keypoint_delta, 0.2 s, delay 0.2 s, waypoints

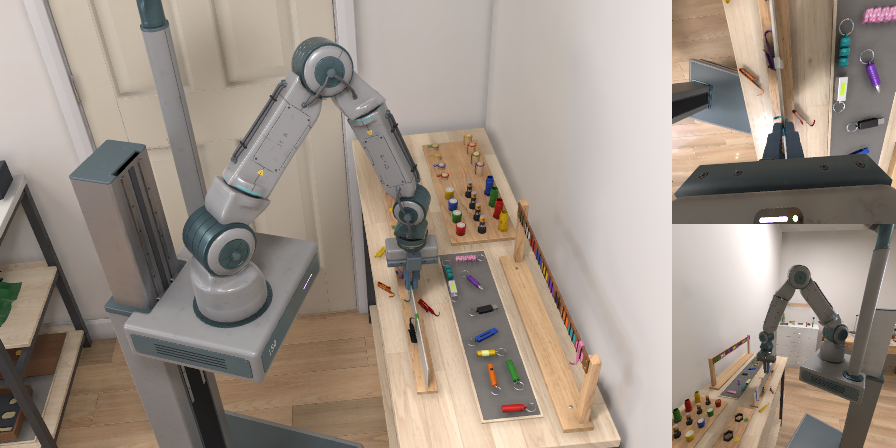R 87 1136 1202, -1 100 0, 100 1 6, 6. Base. Camera 1218, -5 62 78, 100 7 0

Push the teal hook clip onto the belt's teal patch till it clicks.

R498451499500501500509500501 B500500500
